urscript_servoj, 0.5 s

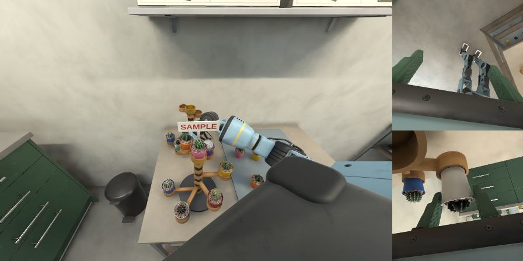R joints 61 42 -39 88 -99 62 143, 590 -215 113, 36 61 -70, -86 51 0, 51. L joints 25 125 14 115 130 -91 43, 334 396 420, 0 0 -100, 26 -97 0, 110. Torso joints 463. Base. Head -32 40. Camera 150 -45 590, 65 -41 -64, -53 -85 0
servoj([1.0599, 0.7357, -0.6869, 1.5438, -1.7344, 1.0825, 2.5041]) # right
rq_move(138) # right
servoj([0.4408, 2.1853, 0.2408, 2.0048, 2.2711, -1.5930, 0.7496]) # left
rq_move(0) # left
set_torso([0.463])
set_base([0.000, 0.000, 0.0000])
set_head([-0.5594, 0.6976])

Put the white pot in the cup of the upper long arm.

servoj([1.0405, 0.7255, -0.6919, 1.5210, -1.7379, 1.0588, 2.4770]) # right
rq_move(168) # right
set_base([0.000, 0.000, 0.0002])
